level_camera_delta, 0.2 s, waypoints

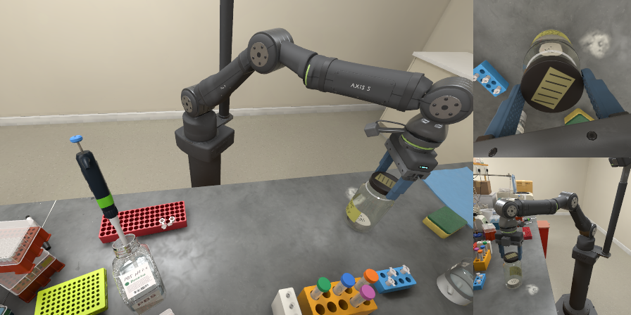R 396 396 377, 0 100 1, 14 -1 99, 73. Camera 566, 4 66 75, 100 -6 0

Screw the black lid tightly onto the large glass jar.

R499515500499501501490
